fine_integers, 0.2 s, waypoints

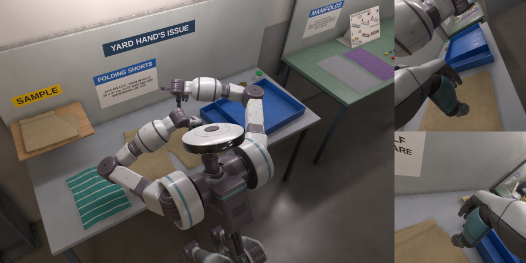R 801 -240 1008, 0 0 -100, 62 -79 0, 59, tips 22 17 153, 30 97 155, 6 97 155. L 502 -151 1021, 0 0 -100, -41 91 0, 60, tips 21 -16 153, 29 -97 155, 6 -97 154. Base. Camera -496 492 2328, 57 -38 -73, -53 -85 2
80138,-23961,100801,29670,10282,-30,5910,2161,1742,15329,2958,9672,15456,612,9714,15453,50199,-15067,102100,-6559,30718,-4,6019,2144,-1609,15346,2945,-9667,15469,621,-9669,15448,0,0,0

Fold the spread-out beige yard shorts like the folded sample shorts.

81592,-23230,98801,30091,8978,-31,5201,2160,2142,15329,2958,9272,15456,612,9214,15453,49261,-18683,100100,-4806,31034,-141,5326,2144,-2009,15346,2945,-9267,15469,621,-9269,15448,-22,1,0
